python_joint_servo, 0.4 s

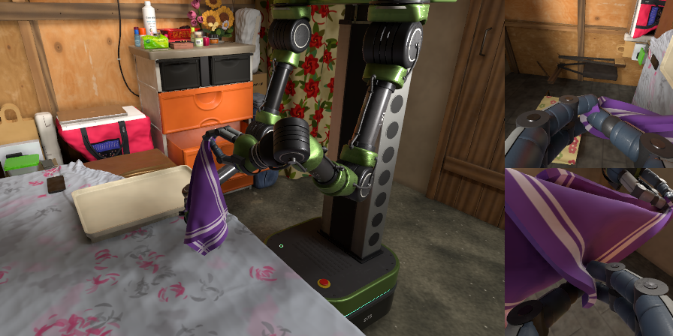R joints -9 15 57 99 -57 -111, 614 51 689, 34 72 60, -25 -55 80, 0, tips 0 -6 147, 12 6 147, -12 8 148. L joints 15 17 113 61 -109 -54, 572 117 908, 32 -94 11, 4 -10 -99, 0, tips 0 6 144, 12 0 146, -12 -3 147. Torso joints 368. Base. Camera 911 847 1192, -48 -77 -41, -85 53 0
right.servo_j([-0.160, 0.259, 0.987, 1.727, -0.992, -1.930])
right.gripper.move(0.000)
right.move_thumb(0.000, -0.006, 0.147)
right.move_index(0.012, 0.006, 0.147)
right.move_middle(-0.012, 0.008, 0.148)
left.servo_j([0.266, 0.297, 1.977, 1.066, -1.897, -0.942])
left.gripper.move(0.000)
left.move_thumb(0.000, 0.006, 0.144)
left.move_index(0.012, 0.000, 0.146)
left.move_middle(-0.012, -0.003, 0.147)
torso.move(0.368)
base.move(0.000, 0.000, 0.000)

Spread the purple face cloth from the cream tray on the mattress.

right.move_thumb(0.000, 0.025, 0.127)
right.move_index(0.012, -0.018, 0.134)
right.move_middle(-0.012, -0.018, 0.134)
left.servo_j([0.266, 0.298, 1.976, 1.067, -1.897, -0.943])
left.move_thumb(0.000, -0.020, 0.128)
left.move_index(0.012, 0.020, 0.134)
left.move_middle(-0.012, 0.020, 0.134)
